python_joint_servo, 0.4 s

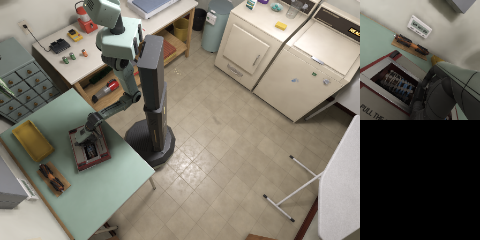R joints -63 -11 128 -18 -82 27, 303 338 57, 3 2 -100, 84 55 3, 26, tips 22 25 128, 22 88 130, 7 52 89, -13 48 80. Torso joints 734. Base. Camera -313 718 1359, 0 -45 -89, -99 -13 6
arm.servo_j([-1.104, -0.197, 2.233, -0.320, -1.433, 0.471])
arm.gripper.move(0.026)
arm.move_thumb(0.022, 0.025, 0.128)
arm.move_index(0.022, 0.088, 0.130)
arm.move_middle(0.007, 0.052, 0.089)
arm.move_ring(-0.013, 0.048, 0.080)
torso.move(0.734)
base.move(0.000, 0.000, 0.000)

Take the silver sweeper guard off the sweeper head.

arm.servo_j([-1.111, -0.198, 2.226, -0.331, -1.429, 0.475])
arm.gripper.move(0.018)
arm.move_thumb(0.022, 0.030, 0.128)
arm.move_index(0.023, 0.081, 0.130)
arm.move_middle(0.007, 0.052, 0.090)
base.move(0.000, 0.000, -0.001)
